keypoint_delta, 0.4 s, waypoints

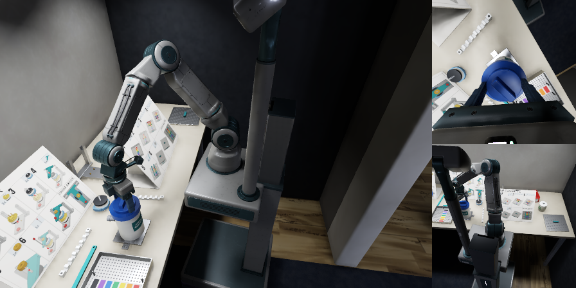R -314 708 585, 0 100 0, 77 0 -64, 75. Base. Camera 879, 1 61 80, 100 -1 0

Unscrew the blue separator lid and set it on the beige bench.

R498500499491500421511500578 B500500500
